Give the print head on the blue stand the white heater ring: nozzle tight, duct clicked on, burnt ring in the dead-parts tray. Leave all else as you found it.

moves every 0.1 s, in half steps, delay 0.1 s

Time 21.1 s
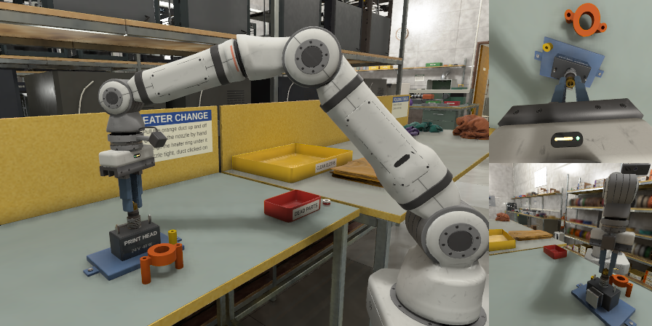C513 R438560415501600500463500407017e528485401

hold
hold
R500500500500508500500
R500500500500546500500
R500500500500588500500
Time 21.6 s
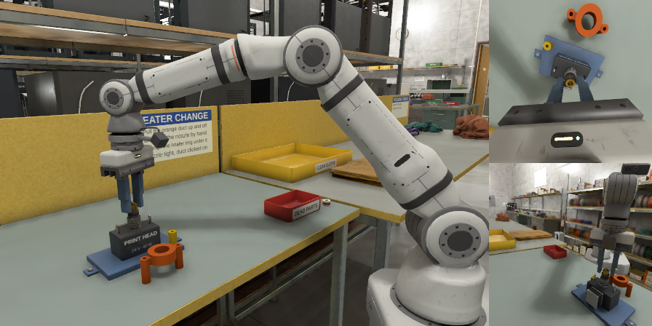C513 R438561415500600500462500407028e529484401

R500500500500610500500
R502500500500614500500
R502500500500614500500
R500498500500614500500
R500498500498614500500
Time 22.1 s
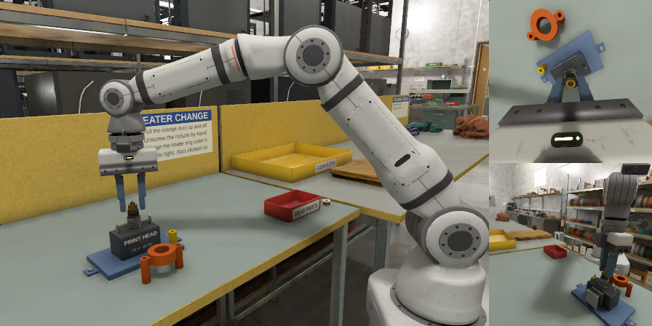C513 R438561415500600500403500475028e529484401

R500500500498614500500
R500500500500614500500
R500500500500614498500
R500500500500614500500
R500500500500614500500
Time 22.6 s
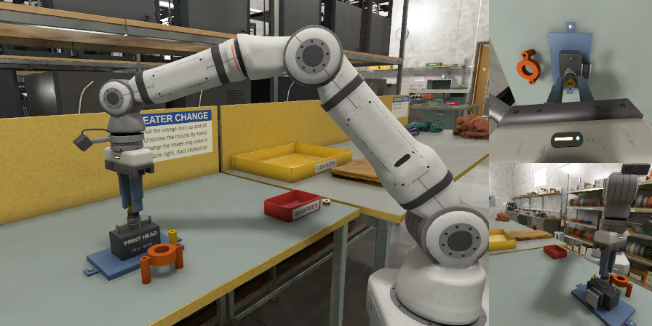C513 R438561415500600500430500571028e528484401

R502498500500614500500
R502498500498614500500
R500500500498614500500
R500500500500614500500
R500500500500614500500
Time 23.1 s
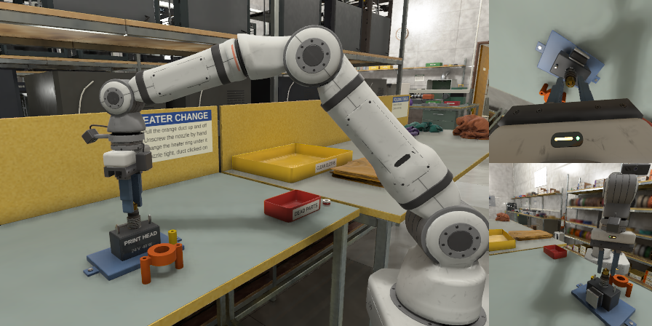C513 R438561415500600500527500596028e529484401

R500498500500614500500
R502498500500614500500
R500500500500614500500
R500500500500614500500
R500500500500614500500
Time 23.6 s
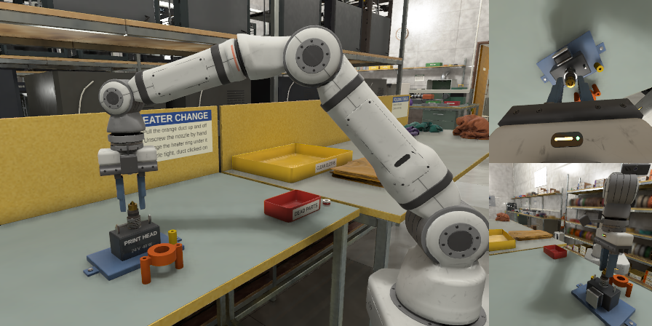C513 R438561415500600500597500525028e529484401

R500500500500614500500
R500500500500614500500
R500498500500614502500
R500498500500614502500
R502498500500614500500
